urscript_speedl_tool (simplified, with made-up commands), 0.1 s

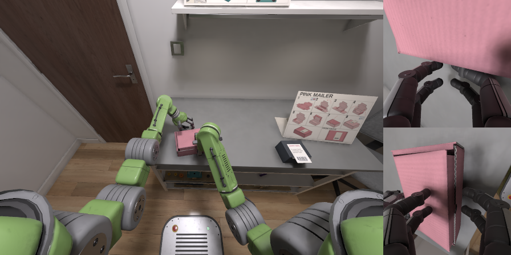R 49 623 390, -7 92 39, 16 40 -90, 53, tips 18 -35 146, 18 34 146, -18 34 147, -18 -36 147. L -13 653 543, 53 85 3, -84 53 -15, 13, tips 19 14 146, 18 -15 147, -18 -15 146, -18 14 146. Base. Head 0 50. Camera 704, 0 77 64, 100 0 0

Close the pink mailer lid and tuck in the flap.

right: speedl(in_tool([0.006, 0.026, 0.039, 0.00, 0.00, 0.00]), a=5)
right: rq_move(147)
right: set_thumb([0.000, 0.000, 0.000])
right: set_index([0.000, 0.000, 0.000])
right: set_middle([0.000, 0.000, 0.000])
right: set_ring([0.000, 0.000, 0.000])
left: speedl(in_tool([0.000, 0.000, 0.000, 0.00, 0.00, 0.00]), a=5)
left: rq_move(228)
left: set_thumb([-0.005, 0.012, 0.004])
left: set_index([0.000, 0.000, 0.000])
left: set_middle([0.000, 0.000, 0.000])
left: set_ring([0.000, 0.000, 0.000])
set_base([0.000, 0.000, 0.00])
set_head([0.00, 0.00])
